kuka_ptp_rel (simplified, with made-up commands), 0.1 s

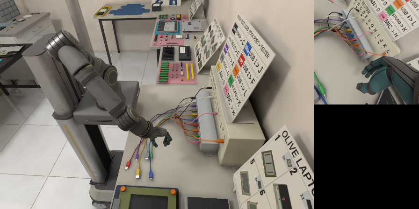R joints 113 33 60 123 16 30 -95, 332 -246 135, 2 -4 -100, 94 35 1, 23, tips 13 21 105, 20 57 105, 5 57 105. Torso joints 585. Base. Camera 390 -709 776, -10 74 -67, 100 8 -5

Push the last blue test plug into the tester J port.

PTP_REL {A1 -0.64, A2 2.90, A3 -2.94, A4 -1.09, A5 -0.63, A6 -2.59, A7 -0.25}
GRIP(23.1)
